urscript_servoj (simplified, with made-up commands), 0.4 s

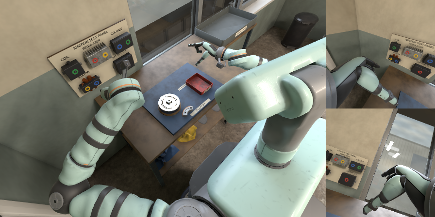R joints 13 65 6 127 34 -39 81, 549 -304 1003, 68 42 -60, 72 -20 67, 60, tips 13 -11 103, 13 88 104, 5 36 63. L joints 84 54 -34 124 101 -135 -172, 543 114 1103, 49 -57 -66, -64 -75 17, 60, tips 13 11 103, 13 -88 104, 5 -36 62. Torso joints 175. Base. Camera 124 232 1529, 46 -33 -82, -68 -73 -9
right: servoj([0.2247, 1.1309, 0.0964, 2.2218, 0.5978, -0.6785, 1.4058])
right: rq_move(65)
right: set_thumb([0.013, -0.011, 0.103])
right: set_index([0.013, 0.088, 0.104])
right: set_middle([0.005, 0.036, 0.063])
left: servoj([1.4645, 0.9398, -0.5943, 2.1573, 1.7640, -2.3644, -3.0008])
left: rq_move(65)
left: set_thumb([0.013, 0.011, 0.103])
left: set_index([0.013, -0.088, 0.104])
left: set_middle([0.005, -0.036, 0.062])
set_torso([0.175])
set_base([0.000, 0.000, 0.0000])

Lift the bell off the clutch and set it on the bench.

right: servoj([0.2161, 0.9720, 0.0526, 2.1998, 0.9687, -0.9723, 1.6737])
right: set_thumb([0.013, -0.010, 0.103])
right: set_index([0.013, 0.089, 0.104])
right: set_middle([0.005, 0.036, 0.062])
left: servoj([1.4625, 0.9392, -0.5942, 2.1578, 1.7622, -2.3639, -3.0013])
left: set_thumb([0.013, 0.010, 0.103])
left: set_index([0.013, -0.089, 0.104])
set_base([0.000, 0.000, 0.0001])
